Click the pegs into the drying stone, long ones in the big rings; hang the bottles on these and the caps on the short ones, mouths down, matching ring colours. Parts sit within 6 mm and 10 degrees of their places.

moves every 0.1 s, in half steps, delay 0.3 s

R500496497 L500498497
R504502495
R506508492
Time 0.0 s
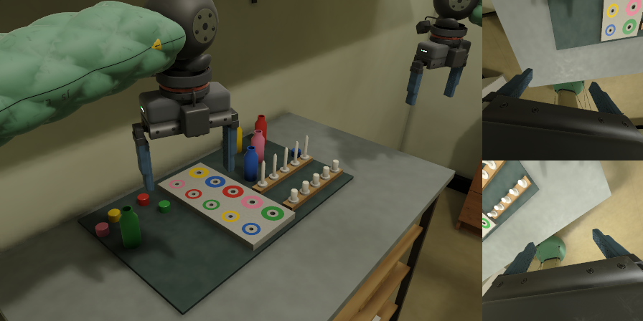C531 R609586465500600500590500543110e723550413 L482580372500600500590500543110e409543271

R514524486
R523540478
R528550471
R527548473
R519536479
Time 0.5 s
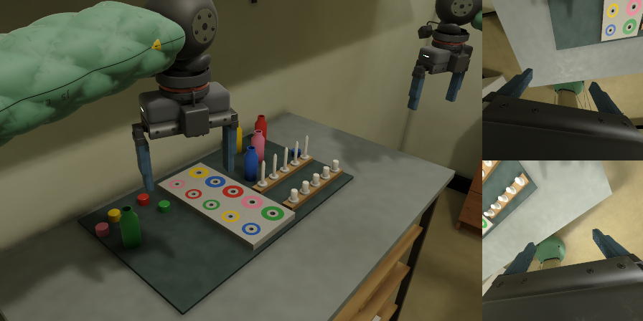C531 R611590463500600500590500543110e725551413 L482580372500600500590500543110e409543271

R511522486
R506510492
R502504494
R501500496
hold
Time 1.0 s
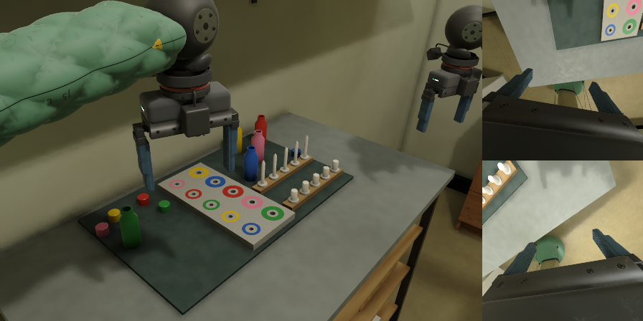C531 R616600459500600500590500543110e731557409 L482580372500600500590500543110e409543271

hold
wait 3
R499492494
hold
hold
hold
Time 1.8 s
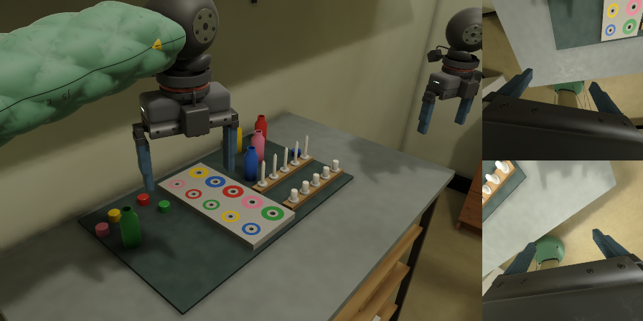C531 R616600458500600500590500543110e732558409 L482580372500600500590500543110e409543271

B501498502
B503490510
B508479522
B512468535
R505502504 B516459545
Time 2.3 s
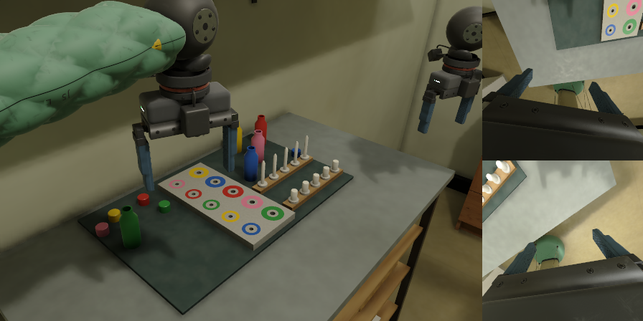C531 R616600458500600500590500543110e732558409 L482580372500600500590500543110e409543271

B520450553
B522446557
B523443561
B523445561
B522448557
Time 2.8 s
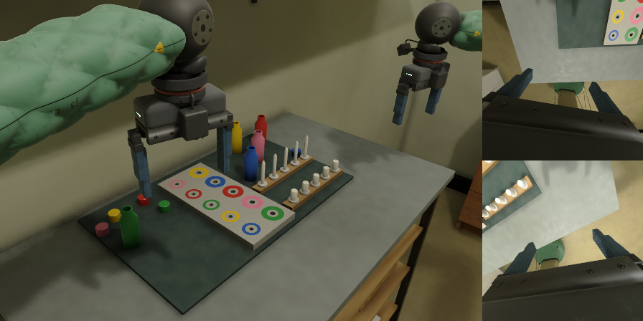C531 R603600472500600500584500554110e724558438 L481580370500600500584500554110e422543261

B519453551
B514462540
B510473529
B506485517
hold
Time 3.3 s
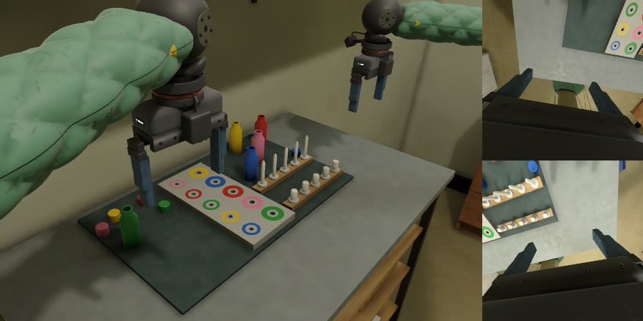C531 R579600492500600500571500570110e704558483 L481580367500600500571500570110e445543247

hold
hold
hold
hold
hold
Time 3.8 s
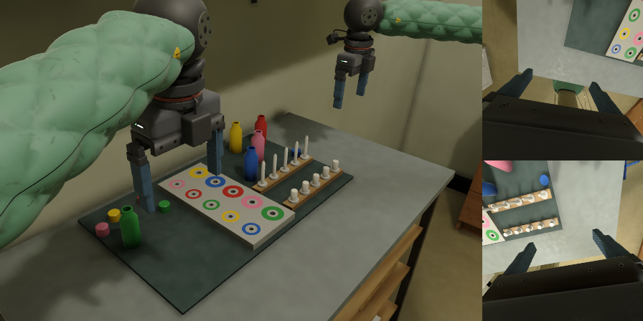C531 R572599495500600500567500574110e697557494 L481580365500600500567500574110e451543243

hold
hold
hold
R489500491500500500460
R474504484500500500460
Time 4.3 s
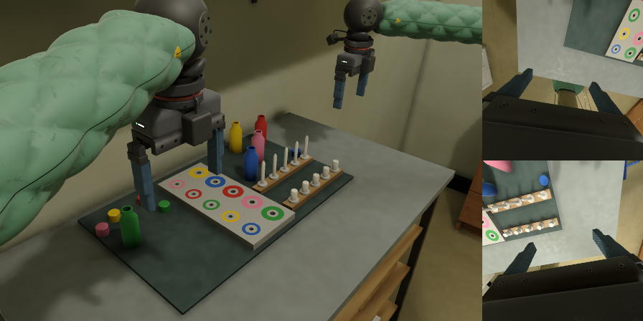C531 R572600496500600500567500574110e698558494 L481580365500600500567500574110e451543244

R447510470500500500460
R426514458500500500460
R408520449500502500460e397482517
R403522445e389480514
R401520444e382482510
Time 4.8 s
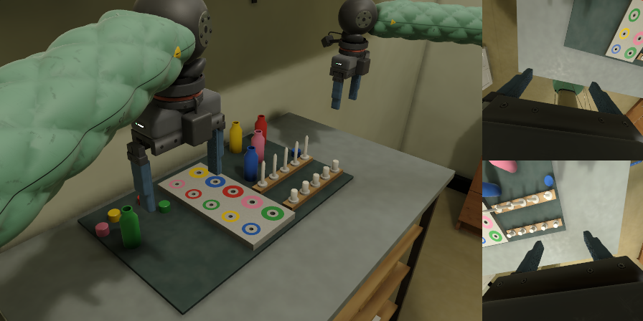C531 R567601493500600500567500574070e692557495 L481580365500600500567500574110e451543244

R401520444502500501500
R401522444
R403524445
R404534447e381504495
R412546453502502501500e391510492
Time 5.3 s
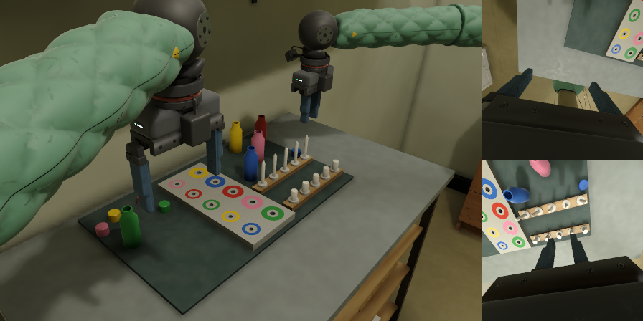C531 R541607480501600500568500573030e667552499 L481580365500600500567500574110e451543244

R436562464e413522494
R459572475e436534497
R483578489499500502500e463540501
R495580496e475544503
R502578501e482544503
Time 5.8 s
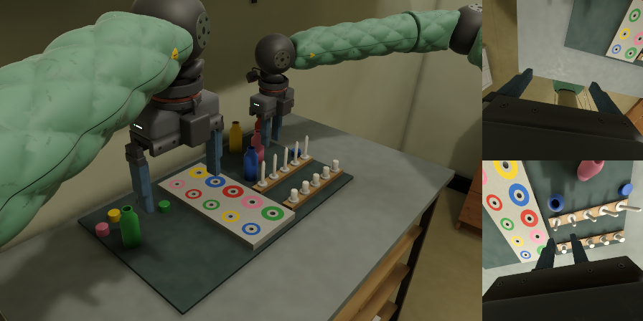C531 R518618468501600501568499573030e641553498 L480580365500600500567500574110e451543244

R503574500e480540502
R503558500
R503538500
R502518501
R503508500
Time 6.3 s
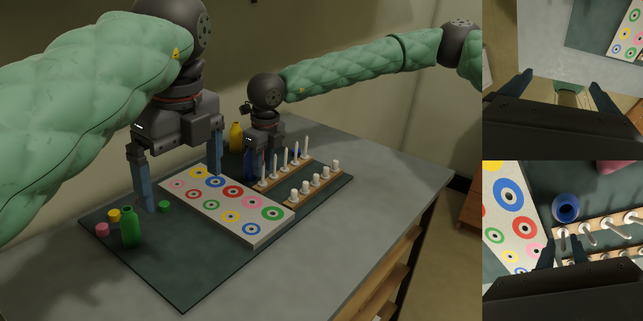C531 R515639466500600500568500573030e636562498 L481580365500600500567500574110e451543243

hold
hold
hold
hold
hold
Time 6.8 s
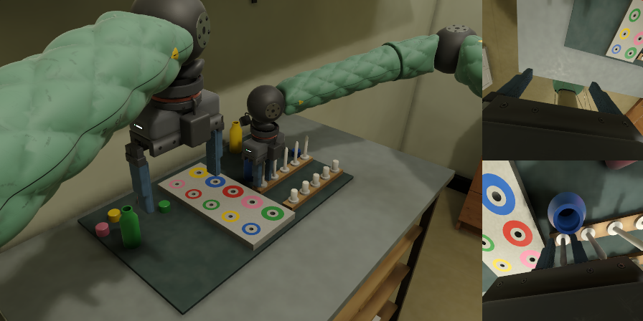C531 R515645466500600500568500573030e635565499 L480580365500600500567500574110e451543243

R503498503
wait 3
R503498500500500500470
hold
hold
R503496500
hold
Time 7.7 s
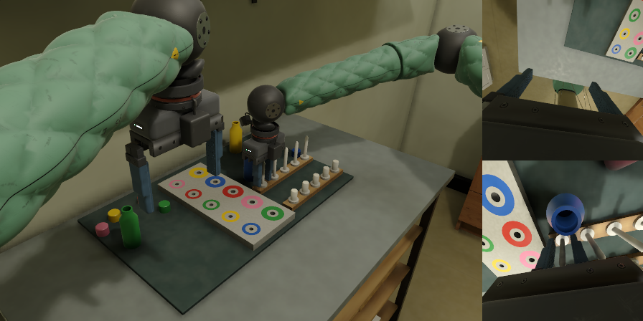C531 R515645467500600500568500573030e636565499 L480580365500600500567500574110e451543244

hold
R503490500
R503480500
R503458500
R503432500
R495408503e492464494
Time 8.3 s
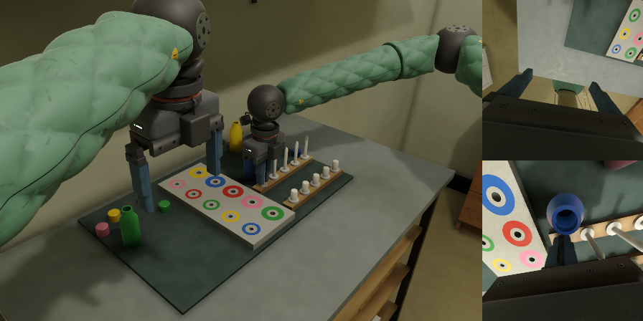C531 R515644467500600500568500573008e636565499 L480580365500600500567500574110e451543243

R482400506e482460491
R457408512e456464485
R429438518
R406462525
R398484528
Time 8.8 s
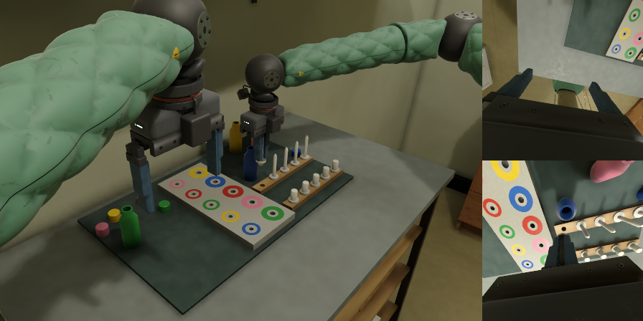C531 R513625468500600500568500573008e636557498 L481580365500600500567500574110e451543243

R397496530
R398502531e395514465
R408516526e401522464
R426538522e415532468
R451560517
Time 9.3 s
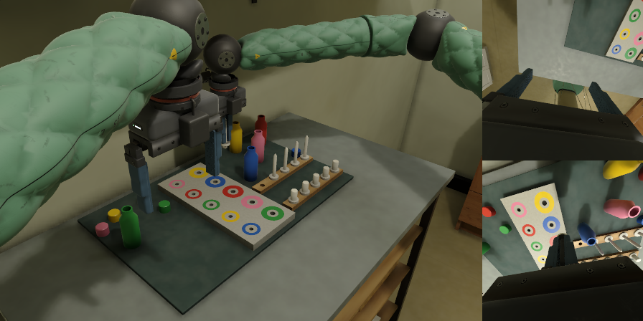C531 R488619475501600500568500573008e616555492 L480580365500600500567500574110e451543244

R474566510
R493560505
R502540501
R503522500
R504508498
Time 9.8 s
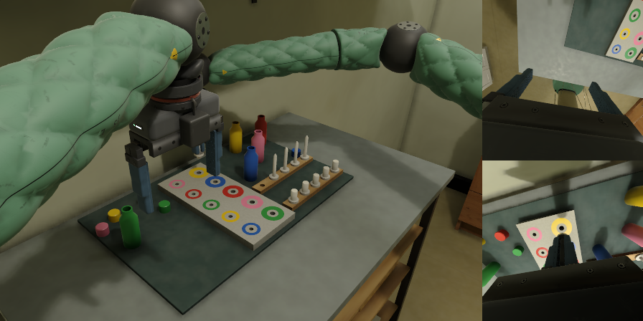C531 R473631479501600500568500573008e600561487 L480580365500600500567500574110e451543244

R504502498
R503500500
hold
hold
hold
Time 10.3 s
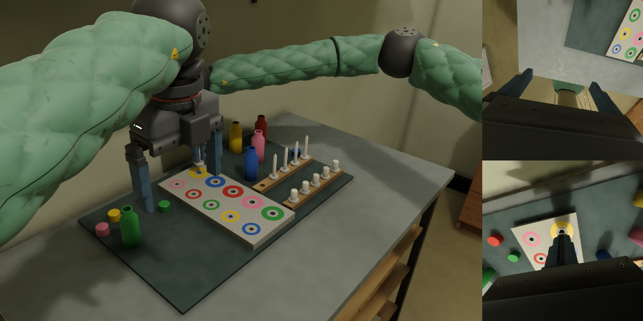C531 R473636479500600500568500573008e599564487 L480580365500600500567500574110e451543243

hold
R503504500
R503514500
R501518498
R501516498
R503512500
R504510501
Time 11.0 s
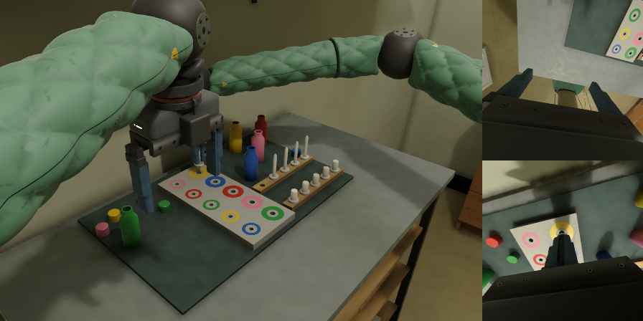C531 R473638479500600500568500573008e599565487 L480580365500600500567500574110e451543244

R503506500
R503504500
R503504500
hold
hold
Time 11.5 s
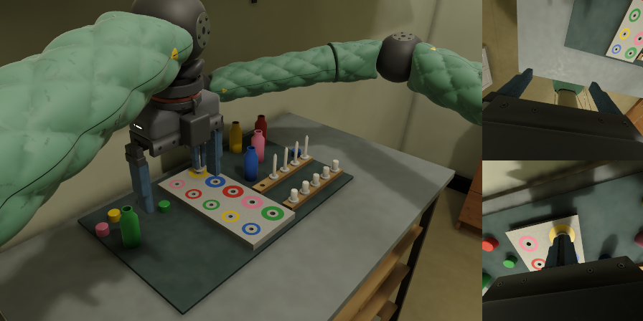C531 R473641479500600500568500573008e599567487 L480580365500600500567500574110e451543244

R502510501
R502518501
R504526501
R504530501
R504530501
hold
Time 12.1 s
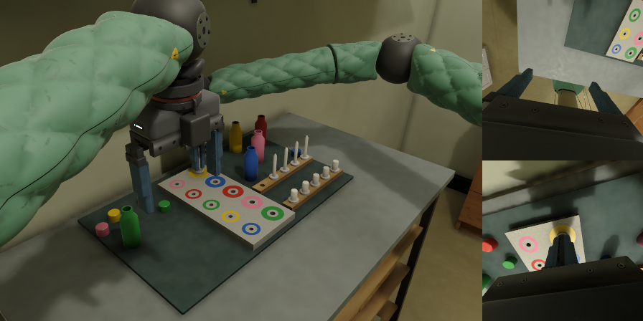C531 R473643479500600500568500573008e598568487 L481580365500600500567500574110e451543244

R503516503
R504498501
R504496501
hold
hold
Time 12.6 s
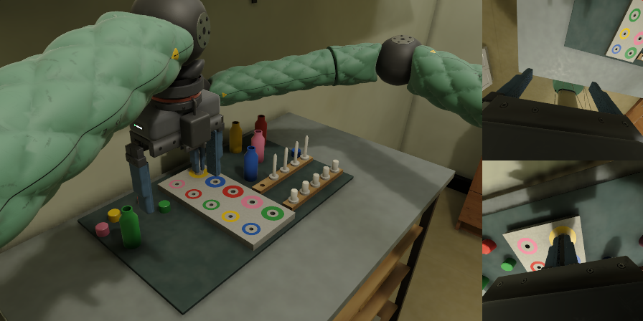C531 R473644479500600500568500573008e598569487 L480580365500600500567500574110e451543244

R504494498
hold
hold
hold
R504496498
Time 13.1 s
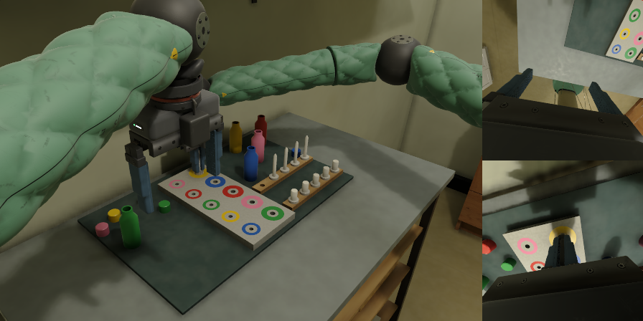C531 R473644479500600500568500573008e599569487 L480580365500600500567500574110e451543244

hold
hold
hold
R504496498500500500522
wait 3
R502496501
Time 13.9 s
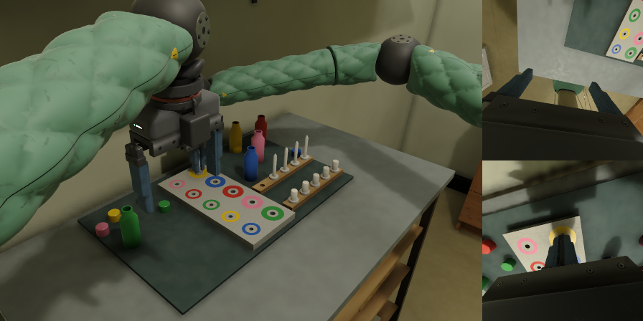C531 R473644479500600500568500573009e599569487 L480580365500600500567500574110e451543243

R503484503
R503466503
R503438503
R504416501
R514400498
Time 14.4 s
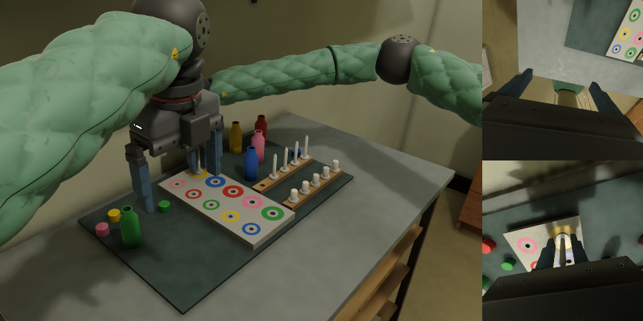C531 R473643479500600500568500573030e599568487 L480580365500600500567500574110e451543244

R530398498
R561420498e543466514
R589450497e565476524
R608476497
R613490493
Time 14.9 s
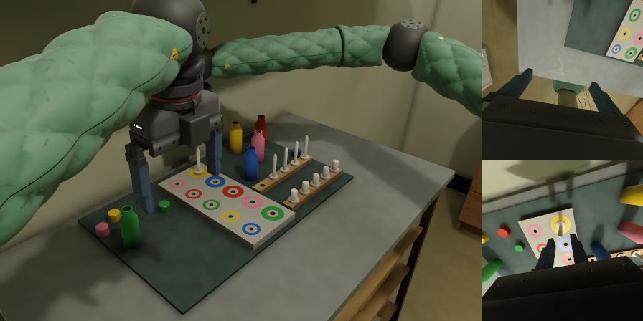C531 R475623479500600501568500573030e603559488 L480580365500600500567500574110e451543244

R614498492
R612502492
R610510493e586510520
R606522495e586514518
R581542495
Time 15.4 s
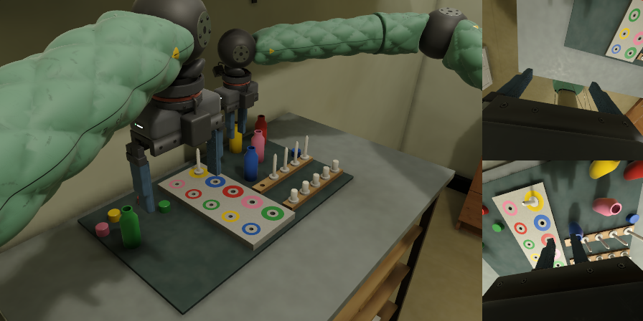C531 R501616477500600501568500573030e627555495 L481580365500600500567500574110e451543244

R554564497
R524576499
R510578500
R503574497e485534503
R503564497e483528502
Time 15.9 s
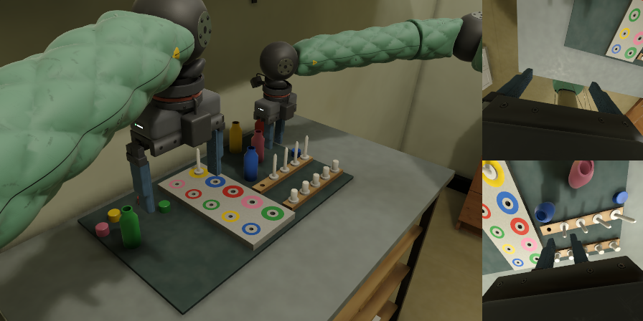C531 R523624476500600501568500573030e647559499 L481580365500600500567500574110e451543243

R503550497e482522501
R503532500e489520501
R503516500
R502506501
hold
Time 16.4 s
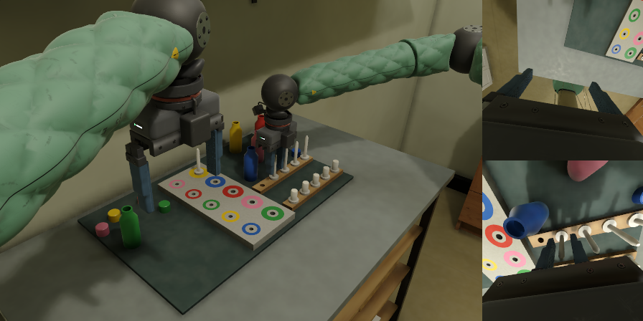C531 R524643476500600500568500573030e647566500 L481580365500600500567500574110e451543244

R501498498
hold
hold
R503496500500500500470
hold
hold
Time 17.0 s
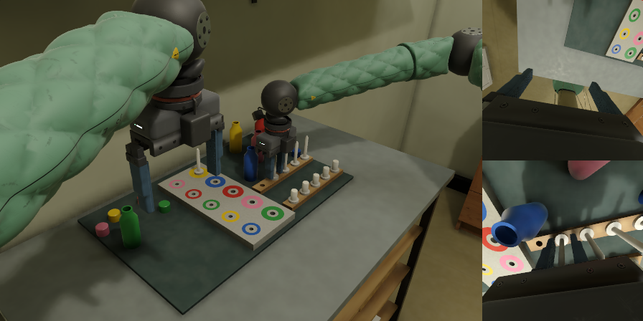C531 R524645476500600500568500573030e646567500 L481580365500600500567500574110e451543244

hold
R502498501
hold
R502496501
R503484500
R504466501
R504438501
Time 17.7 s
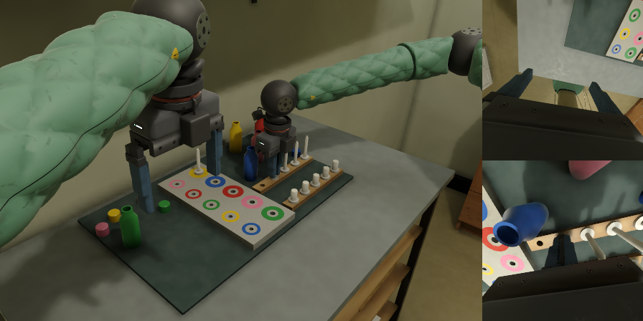C531 R524645475500600500568500573008e646567500 L480580365500600500567500574110e451543244

R503414500
R494396498e485460493
R482396493e473460492
R450412488e443466488
R421440483e411476483
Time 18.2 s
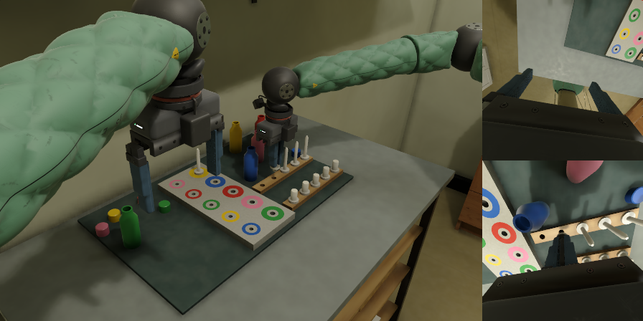C531 R524634476500600500568500573008e647563500 L481580365500600500567500574110e451543244

R399472478e389488478
R391490477e380500473
R391504477e379508469
R402514478e391516469
R424536483e410528474
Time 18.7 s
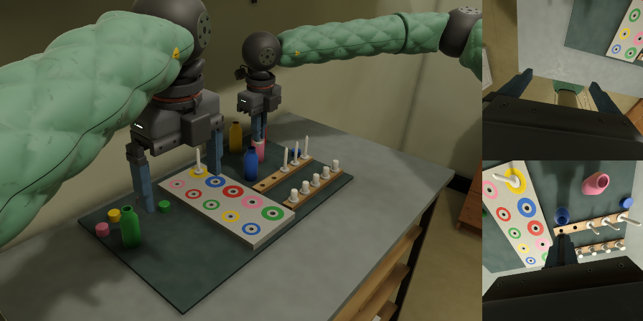C531 R509616473500600500568500573008e633554497 L480580365500600500567500574110e451543244

R450558488e433538482
R475572496e461544492
R493566499e473542496
R503552500e481536498
R503530500e488528498
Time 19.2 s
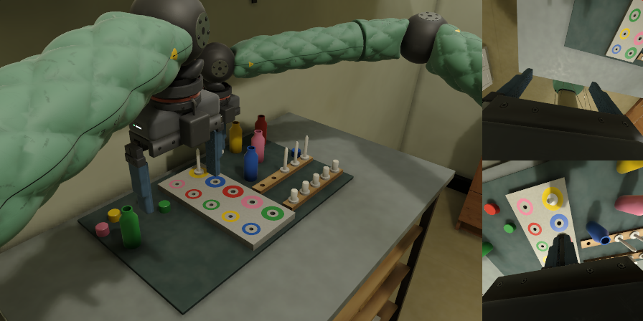C531 R486624468501600500568499573008e611557491 L480580365500600500567500574110e451543244

R503514500e487520497
R503506500e485514496
R503500500e488508496
hold
hold
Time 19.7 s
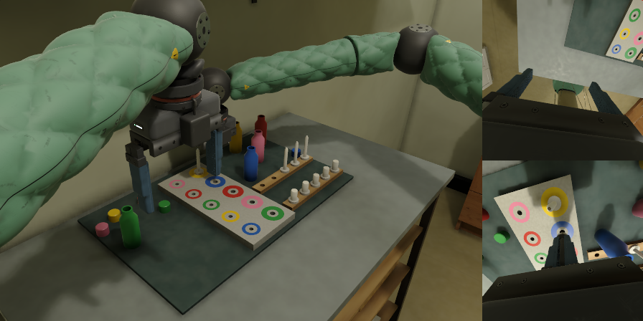C531 R485636468500600500568500573008e609563491 L480580365500600500567500574110e451543243

hold
R503506500
R503514500
R503518500
R503516500499500502500
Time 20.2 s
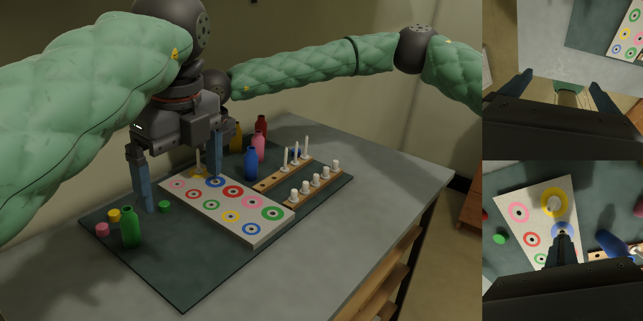C531 R485636468500600500568500573008e609563491 L480580365500600500567500574110e451543244

R503514500
R503514500
R503516500
R503520500
R503528500
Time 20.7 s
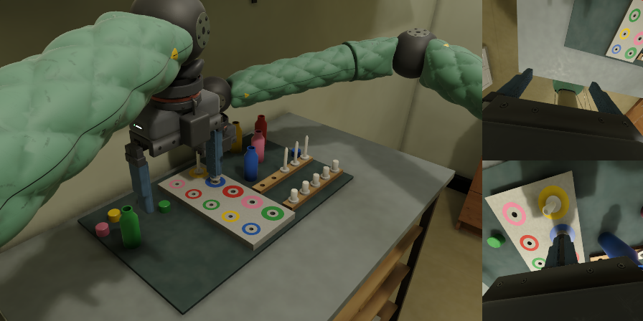C531 R485641468500600500568500573008e609566491 L480580365500600500567500574110e451543244

R503532500
R503532500
R503528500
R503510500
R503498500
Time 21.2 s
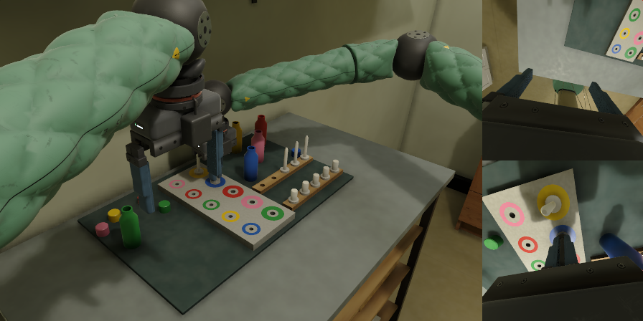C531 R485644468499600500568500573008e608567491 L481580365500600500567500574110e451543244

R503496500
hold
hold
hold
R503496500500500500522
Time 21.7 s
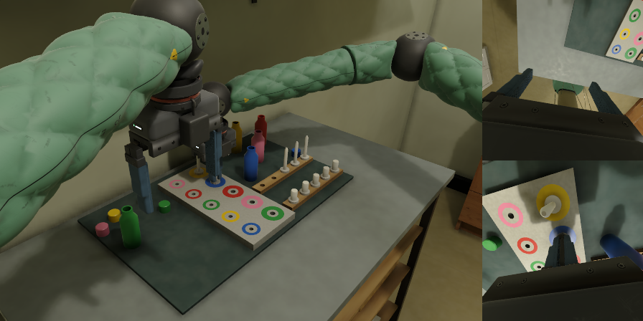C531 R485644468500600500568500573008e608568491 L480580365500600500567500574110e451543244

hold
hold
hold
R504494501
R504484501
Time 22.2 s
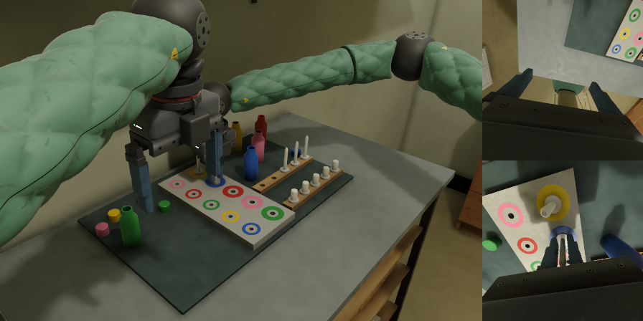C531 R485644468500600500568500573029e608567491 L480580365500600500567500574110e451543244

R503468500
R503438500e492476494
R503410500e493462492
R506390502e496454492
R516390505
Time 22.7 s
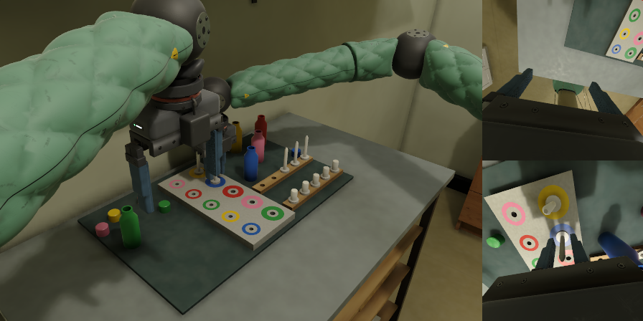C531 R485640468500600500568500573030e609566491 L480580365500600500567500574110e451543244

R547410518
R582442529
R607472539
R612488539e594504527
R611498538e592508523
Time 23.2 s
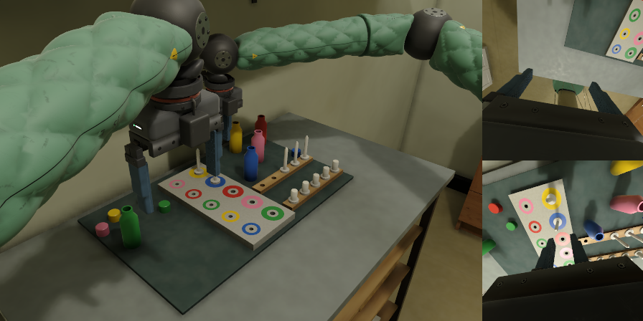C531 R491616470500600500568500573030e614554491 L480580365500600500567500574110e451543244

R611500538e595512519
R612508539e599520518
R605520535e594524514
R572544525e557530509
R542566515e525536507
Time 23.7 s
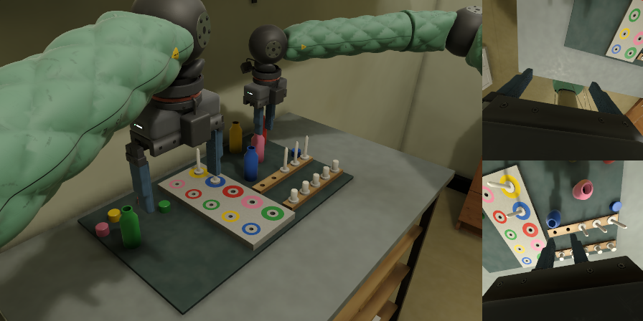C531 R519614480500600500568500573030e641554498 L480580365500600500567500574110e451543243

R516578505e501536506
R504580501e486536504
R500578497e479536504
R501576496e479536504
R503556497
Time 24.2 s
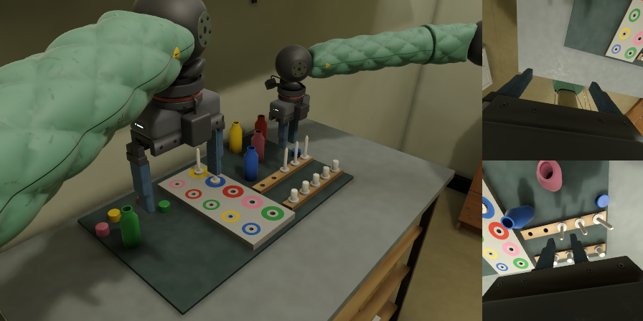C531 R532629485500600500568500573030e657561500 L481580365500600500567500574110e451543244

R504538498
R501520498
R501508498
hold
hold
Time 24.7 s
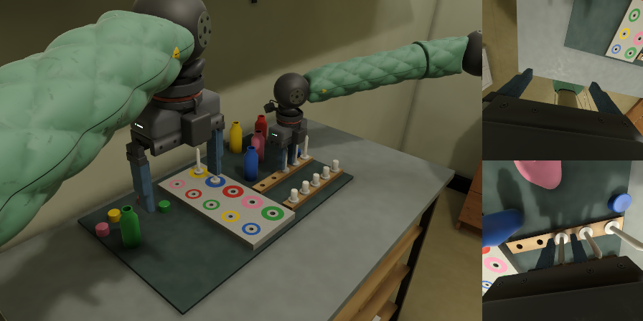C531 R532644485500600500568500573030e656567501 L481580365500600500567500574110e451543244

R501498498
hold
hold
R501498498
hold
hold
hold
R501496498500500500470
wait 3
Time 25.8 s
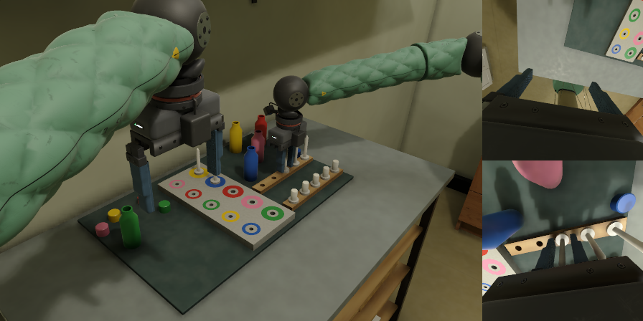C531 R532645484500600500568500573030e656568501 L481580365500600500567500574110e451543244

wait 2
R501492498
R501480498
R501458498
R503432500
R497412495e488466496
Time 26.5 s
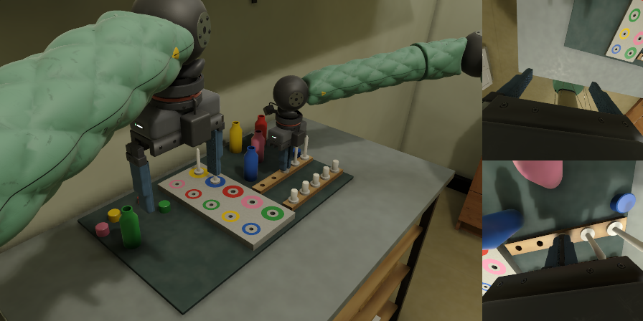C531 R532645484500600500568500573008e656568501 L481580365500600500567500574110e451543244

R484398485e477460494
R464408468e452462492
R442434451e423470490
R424462439
R416482432
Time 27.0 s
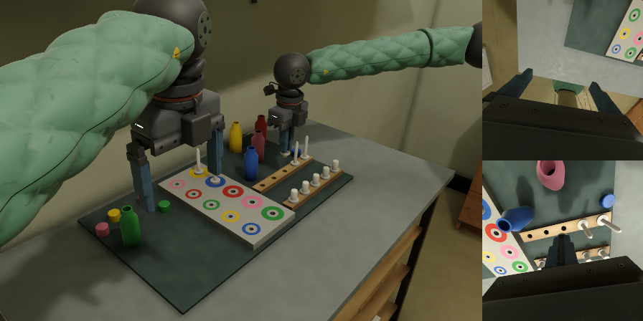C531 R530628483500600500568500573008e656561500 L481580365500600500567500574110e451543243

R416496432
R417502431e392500478
R425514437e401504477
R437536447e414518480
R458558466e434534486
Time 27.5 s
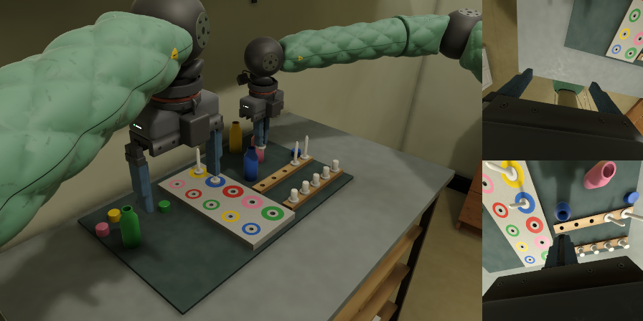C531 R511619469501600500568500573008e635556497 L480580365500600500567500574110e451543244

R479566481
R495558493
R501540498500502503500
R503522500
R503508500
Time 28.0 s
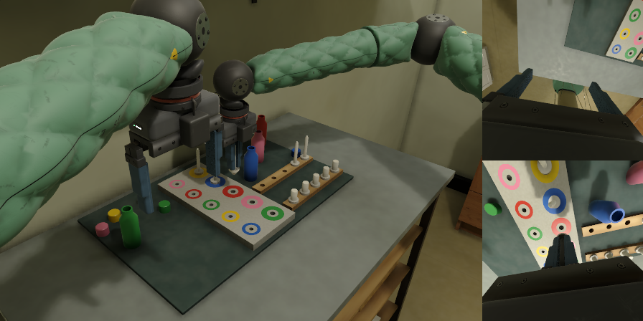C531 R497630457501600500568500573008e617559493 L480580365500600500567500574110e451543244

R503502500
hold
hold
hold
hold
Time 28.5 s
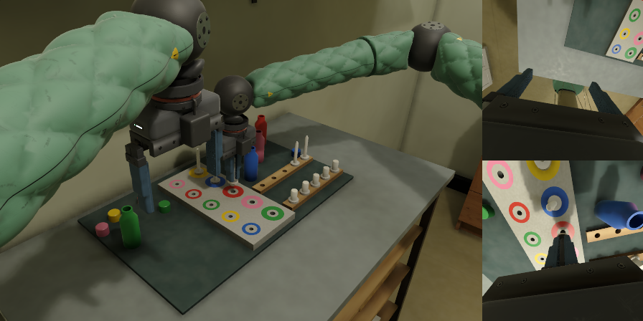C531 R496636457500600500569500572008e617562494 L480580365500600500567500574110e451543243

hold
R504496501
hold
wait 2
R503506500
R503514500
